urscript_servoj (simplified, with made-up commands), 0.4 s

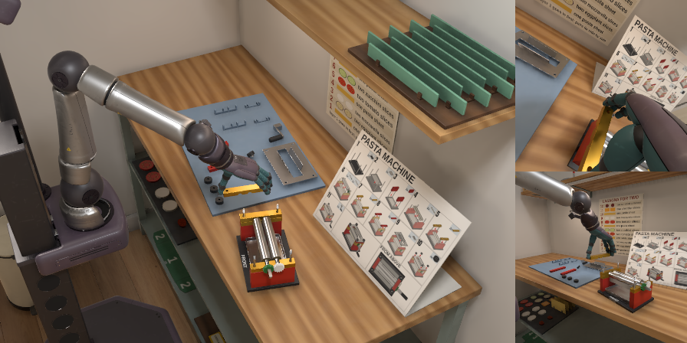R joints -12 7 -52 110 37 39 -48, 453 -205 172, -1 5 -100, 98 -22 -2, 96, tips 16 -16 121, 22 112 121, 4 111 123, -12 106 121, -28 104 103. Torso joints 618. Base. Camera -47 -1334 1290, 33 68 -65, 90 -44 -1
servoj([-0.2065, 0.1181, -0.9002, 1.9132, 0.6385, 0.6811, -0.8342])
rq_move(0)
set_thumb([0.016, -0.016, 0.121])
set_index([0.022, 0.112, 0.121])
set_middle([0.004, 0.111, 0.123])
set_ring([-0.012, 0.106, 0.121])
set_little([-0.028, 0.104, 0.103])
set_torso([0.618])
set_base([0.000, 0.000, 0.0000])

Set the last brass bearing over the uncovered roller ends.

servoj([0.1449, 0.3793, -0.9228, 1.6752, 0.9437, 0.9596, -1.1464])
set_thumb([0.014, -0.005, 0.124])
set_index([0.021, 0.101, 0.125])
set_middle([0.004, 0.104, 0.125])
